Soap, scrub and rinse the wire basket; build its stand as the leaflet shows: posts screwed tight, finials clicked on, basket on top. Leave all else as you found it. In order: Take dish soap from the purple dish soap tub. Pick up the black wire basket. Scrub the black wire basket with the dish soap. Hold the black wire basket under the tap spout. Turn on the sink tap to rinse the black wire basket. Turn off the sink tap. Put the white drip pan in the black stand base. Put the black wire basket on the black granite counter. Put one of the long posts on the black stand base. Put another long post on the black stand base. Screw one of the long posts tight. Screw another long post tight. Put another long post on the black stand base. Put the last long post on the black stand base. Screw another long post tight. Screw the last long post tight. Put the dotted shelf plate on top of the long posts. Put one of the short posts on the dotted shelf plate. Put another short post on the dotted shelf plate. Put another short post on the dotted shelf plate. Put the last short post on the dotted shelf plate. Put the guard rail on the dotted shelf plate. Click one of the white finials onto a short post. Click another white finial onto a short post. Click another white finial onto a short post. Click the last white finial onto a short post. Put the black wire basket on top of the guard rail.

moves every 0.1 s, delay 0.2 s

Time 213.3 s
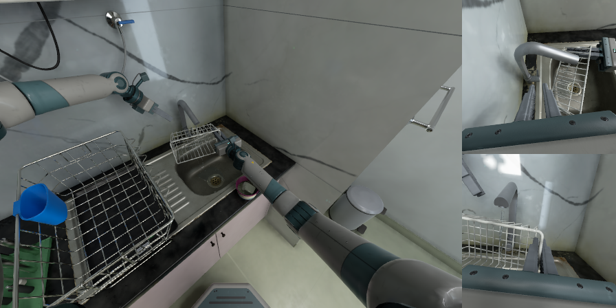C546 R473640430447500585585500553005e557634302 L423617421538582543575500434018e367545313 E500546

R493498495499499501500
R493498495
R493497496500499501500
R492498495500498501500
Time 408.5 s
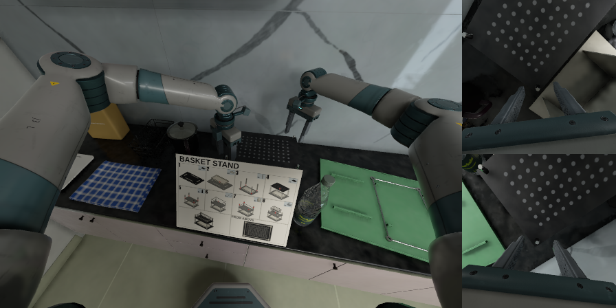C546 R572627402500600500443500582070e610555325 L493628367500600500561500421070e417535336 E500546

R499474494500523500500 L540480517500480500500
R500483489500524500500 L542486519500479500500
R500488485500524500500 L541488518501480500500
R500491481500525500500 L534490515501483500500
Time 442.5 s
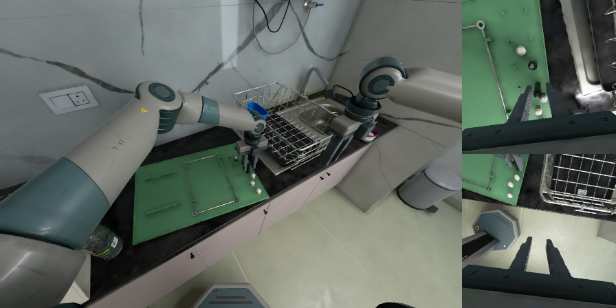C546 R577604341500600500587500549034e645546291 L518659377500600500594500533034e451554339 E500546

hold
hold
hold
hold
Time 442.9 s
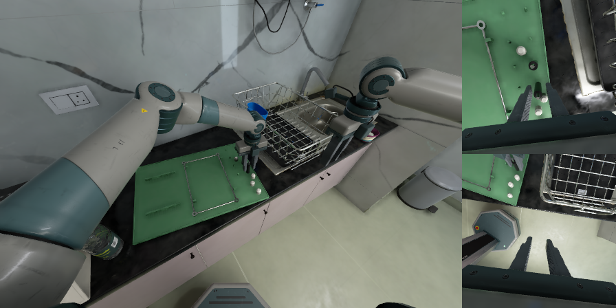C546 R577604341500600500587500549034e646546291 L518659377500600500594500533034e451554339 E500546

L498499499
hold
hold
L499499498500500500466
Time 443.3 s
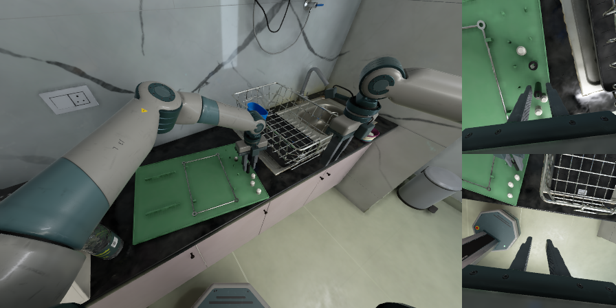C546 R577604341500600500587500549034e646546291 L518659377500600500594500533034e451554339 E500546

hold
hold
hold
L499499499
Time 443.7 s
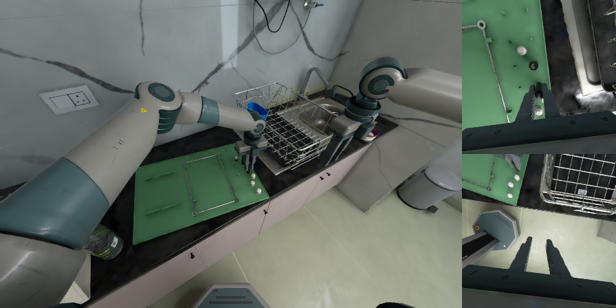C546 R577604341500600500587500549034e646546291 L518659377500600500594500534016e451554339 E500546

hold
R497492500 L497491499
R493479503 L495476500500501500500
R482476512 L486459503500504500500
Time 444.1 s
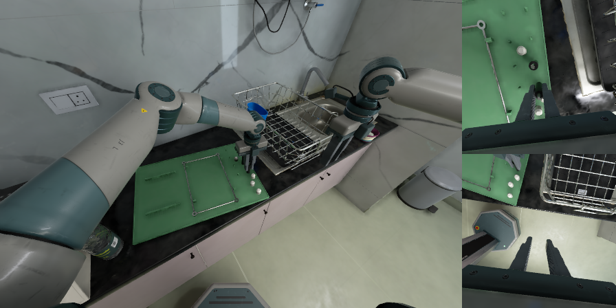C546 R577604341500600500587500549034e645546291 L518659377500600500594500533016e451553339 E500546

R466486524 L475447506500508500500e475467501
R452501534 L464441510500512500500e467463500
R444511540 L458440513500513500500e463464498
R442514543 L456441515499514500500e463468496
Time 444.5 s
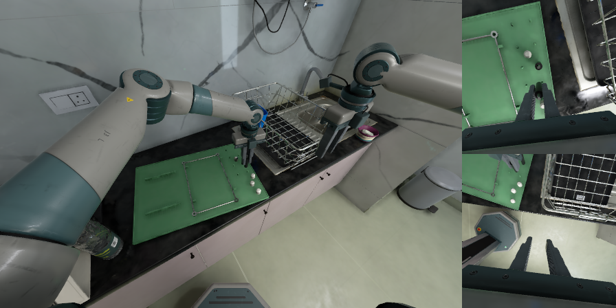C546 R569599347500600500587500549034e638543301 L512644379500600501596500526016e443543340 E500546

R442514543 L456442517499513500500e465473495
R443514542 L456443519500513500500e468474494
R443515542 L455446523500512500500
R443515542 L454448528500512500500
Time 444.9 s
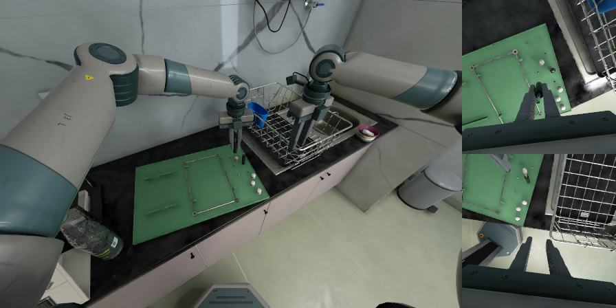C546 R551604361500600499587500549034e622544316 L498625385500600500599500511016e431532337 E500546

R442515543 L453452532500511501500
R442515543e437507532 L452454535500511501500
R443516543e434506529 L452455536500510501500
R446522540 L453455536500510500500
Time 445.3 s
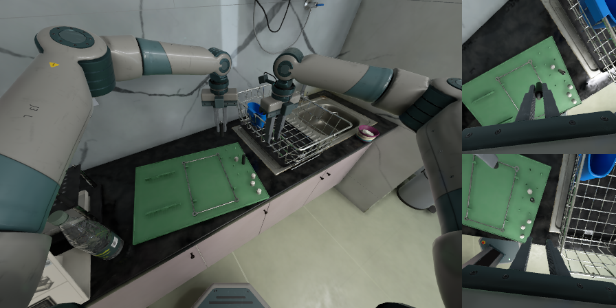C546 R532609376500600499587500549034e603547329 L483609395500600500600500498016e423527336 E500546

R452532536 L453456536501510500500
R464546527 L457460533501509500500e511497501
R478558517 L464467528501508501500
R491560508 L475476519
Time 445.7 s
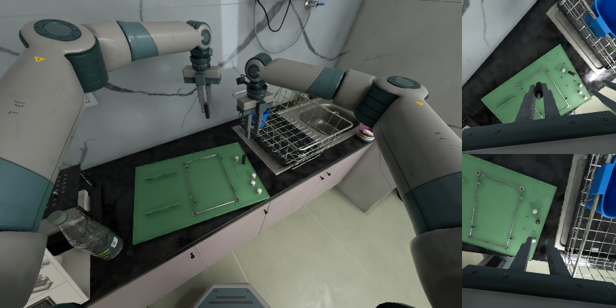C546 R516618388500600499587500549034e583551336 L468594407501600500599499487016e422525335 E500546

R498554502 L487486509
R501539500
hold
R500508499
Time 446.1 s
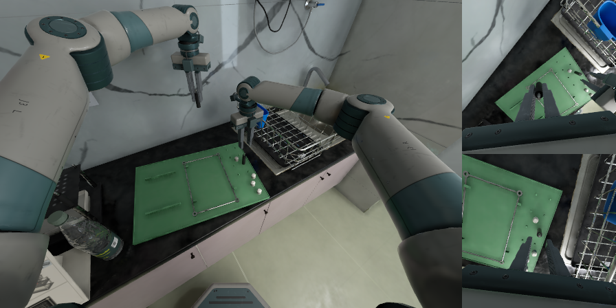C546 R513637390500600500587500549034e579562336 L462589413500600500598500482016e424524335 E500546

hold
hold
hold
hold
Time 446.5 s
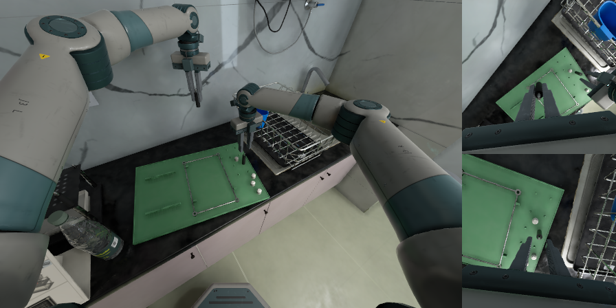C546 R514639391500600500587500549034e579563336 L462589413500600500598500482016e425524335 E500546

hold
L501499498
R501499498
L501499497
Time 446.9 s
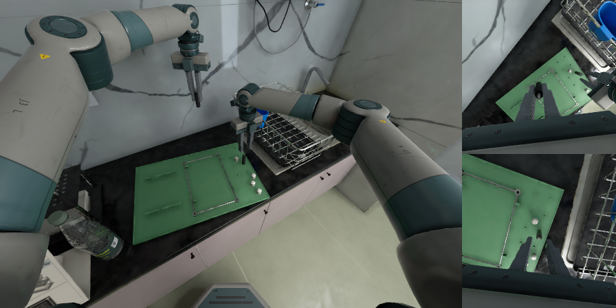C546 R514639391500600500587500549034e579563336 L462589413500600500598500483016e425524335 E500546

hold
hold
L500499498
hold
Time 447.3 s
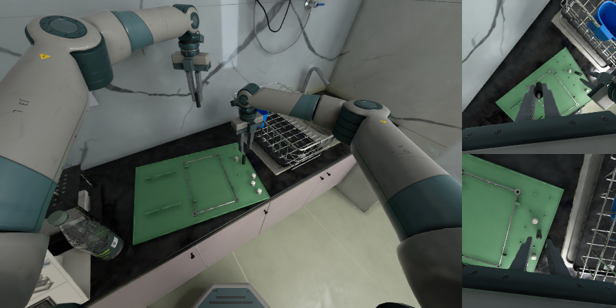C546 R514639390500600500587500549034e580563336 L462589413500600500598500483016e425524335 E500546

R500501499
R500512500
R500525500
R500536500e491519499
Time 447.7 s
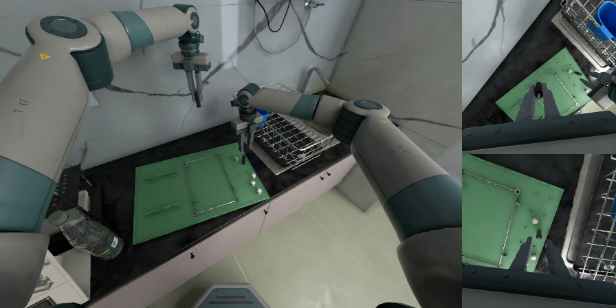C546 R514640391500600500587500549034e579564336 L462589413500600500598500483016e425524335 E500546

R500541499
R500539499
R501534498
R501522498
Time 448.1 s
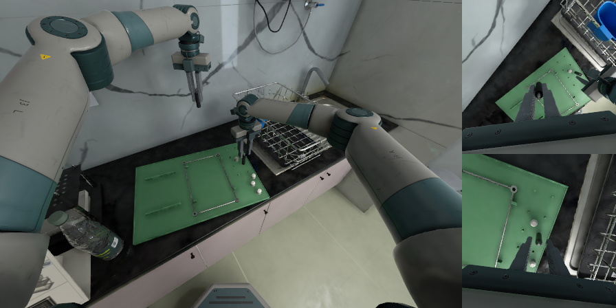C546 R514653391500600500587500549034e577571335 L462589413500600500598500483016e425524335 E500546

R501511498
R500503499
hold
hold
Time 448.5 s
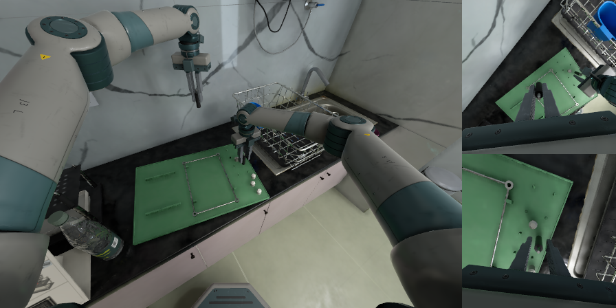C546 R514659391500600500587500549034e577574335 L462589413500600500598500483016e425524335 E500546

hold
R500498499500500500466
hold
hold
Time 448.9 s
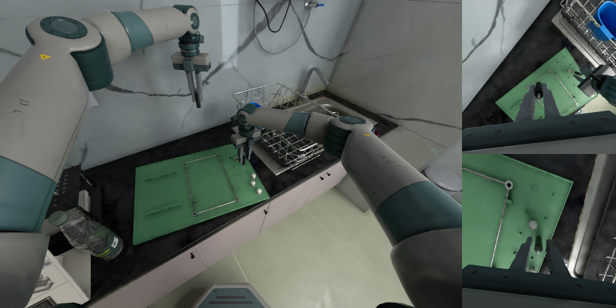C546 R514659391500600500587500549017e577574335 L462589413500600500598500483016e425524335 E500546

hold
hold
hold
R500491499
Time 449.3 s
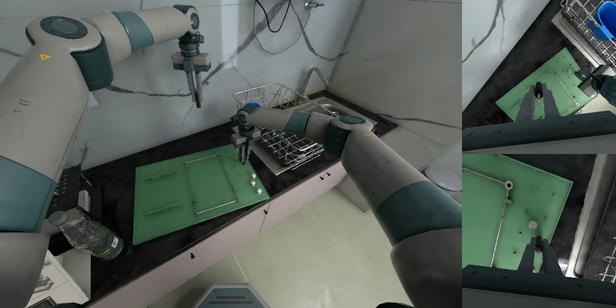C546 R514659391500600500587500549016e577574335 L462589413500600500598500483016e425524335 E500546

R500477499500501500500
R500460499500502500500
R500445498500505500500e504470504
R500436498500507500500e502465505
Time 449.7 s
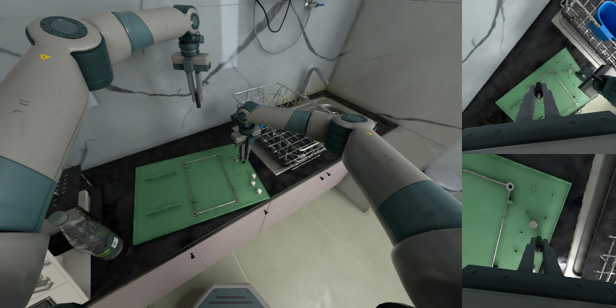C546 R514654391500600500587500549016e578571335 L462589413500600500598500483016e425524335 E500546

R501431499500508500500e502461504
R502431501499508500500
R506431505499508500500
R512433510499509500500
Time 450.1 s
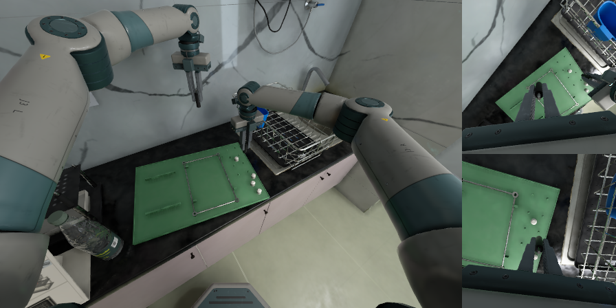C546 R514632391500600501591500541016e580558336 L462589413500600500598500483016e425524335 E500546

R517436516500510500500
R523440523500510500500
R528444528500510499500
R531448532500509499500e485472500
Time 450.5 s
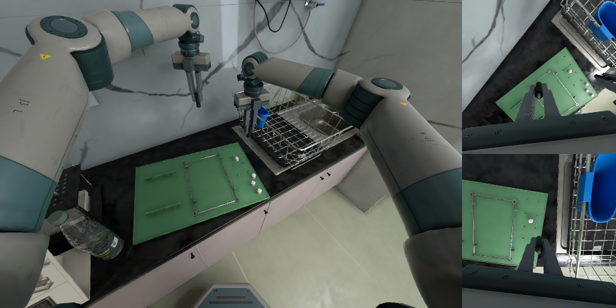C546 R519611396500600500595500531016e580548336 L462589413500600500598500483016e425524335 E500546

R532451534501509499500e480473501
R530457532501508500500e477475501
R526465526501507500500
R519475517501505499500
